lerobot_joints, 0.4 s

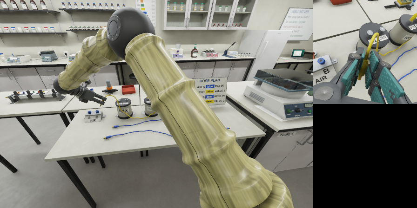R joints 131 -12 35 75 -69 -73 -64, 889 71 210, 44 -55 -71, -79 -61 0, 14. Torso joints 570. Base. Head -20 32. Camera 134 -31 601, 79 -30 -53, -35 -94 0
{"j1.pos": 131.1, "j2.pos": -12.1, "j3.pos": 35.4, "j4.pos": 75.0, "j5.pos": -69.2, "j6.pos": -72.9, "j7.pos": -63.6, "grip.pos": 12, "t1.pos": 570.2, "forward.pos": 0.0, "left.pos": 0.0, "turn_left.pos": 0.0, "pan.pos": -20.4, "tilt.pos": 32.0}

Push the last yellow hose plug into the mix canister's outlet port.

{"j1.pos": 137.5, "j2.pos": -11.8, "j3.pos": 27.7, "j4.pos": 91.4, "j5.pos": -92.0, "j6.pos": -66.4, "j7.pos": -51.2, "grip.pos": 0, "t1.pos": 569.3, "forward.pos": 0.0, "left.pos": 0.0, "turn_left.pos": 0.0, "pan.pos": -20.3, "tilt.pos": 32.1}
